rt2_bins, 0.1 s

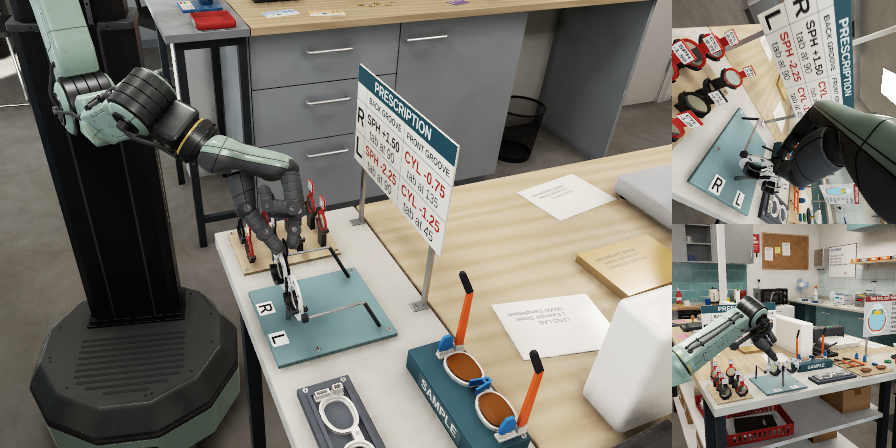R 619 390 1025, 55 23 -81, -14 97 18, 0, tips 19 45 148, 22 67 150, 8 53 79, -14 50 70. Base. Camera 1283 338 1518, -81 15 -57, 17 99 3

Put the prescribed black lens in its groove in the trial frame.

0 128 128 128 128 128 128 243 128 126 128 127 127 128 128 128 128 128 128 130 128 128 128
